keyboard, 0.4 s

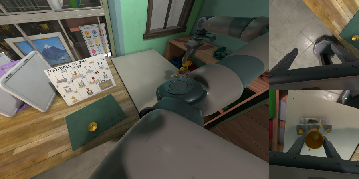R 429 412 657, 0 100 0, -87 0 -49, 63. L -503 318 -172, 0 100 0, 23 0 97, 128. Base. Head -55 50. Camera 714, 0 76 65, 100 0 0

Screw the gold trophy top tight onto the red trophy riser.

R> z40
